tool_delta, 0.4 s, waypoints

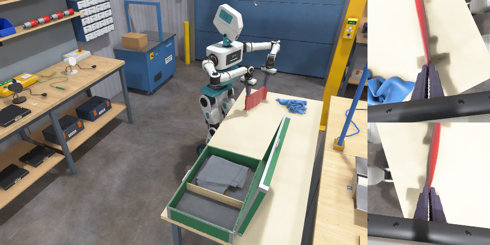R 507 1157 2055, 10 99 9, 67 0 -74, 4. L 693 1158 2223, -10 99 -9, -67 0 74, 4. Base. Camera 1319, -2 57 82, 100 4 0

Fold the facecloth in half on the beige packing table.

R500500500500500500496 L500500500500500500499 B500500500
